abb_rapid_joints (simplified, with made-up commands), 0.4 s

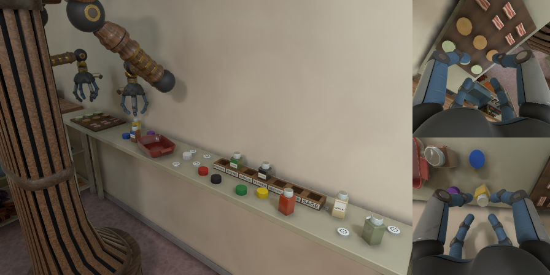R joints 8 49 -83 93 49 -98 29, 530 153 1002, 0 -1 -100, 63 77 -1, 61, tips 0 -40 179, 40 0 179, -1 40 179, -40 0 179. L joints -75 -55 81 116 54 -97 101, 441 561 1035, 0 0 -100, 0 -100 0, 75, tips 0 47 179, 47 0 179, 0 -47 179, -47 0 179. Torso joints 574. Base. Camera -476 -1263 1531, 71 59 -39, 64 -77 1
T_ROB_R: MoveAbsJ [8.3,48.9,-83.3,93.4,48.9,-97.7,29.2], v10, fine, tool0;
T_ROB_R: g_MoveTo 60.6;
T_ROB_R: Set_thumb [0.0,-40.3,179.2];
T_ROB_R: Set_index [40.0,0.2,178.6];
T_ROB_R: Set_middle [-0.5,39.9,178.7];
T_ROB_R: Set_ring [-40.0,-0.1,178.6];
T_ROB_L: MoveAbsJ [-74.7,-54.8,81.1,115.7,54.5,-97.3,100.6], v10, fine, tool0;
T_ROB_L: g_MoveTo 74.8;
T_ROB_L: Set_thumb [0.0,47.1,179.1];
T_ROB_L: Set_index [47.1,0.0,179.1];
T_ROB_L: Set_middle [0.0,-47.3,179.1];
T_ROB_L: Set_ring [-47.1,0.0,179.1];
Set_torso [573.7];
Set_base [0.0,0.0,0.0];

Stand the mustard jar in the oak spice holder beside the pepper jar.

T_ROB_R: MoveAbsJ [7.4,49.1,-82.8,92.7,49.0,-97.0,28.7], v20, fine, tool0;
T_ROB_R: Set_thumb [0.0,-39.8,178.7];
T_ROB_R: Set_index [40.0,0.2,178.8];
T_ROB_R: Set_middle [-0.5,40.0,178.7];
T_ROB_R: Set_ring [-39.9,-0.2,178.8];
T_ROB_L: Set_thumb [0.0,47.2,179.1];
T_ROB_L: Set_index [47.2,0.0,179.0];
T_ROB_L: Set_middle [0.0,-47.4,179.1];
T_ROB_L: Set_ring [-47.2,0.0,179.0];
Set_base [0.0,0.1,0.0];
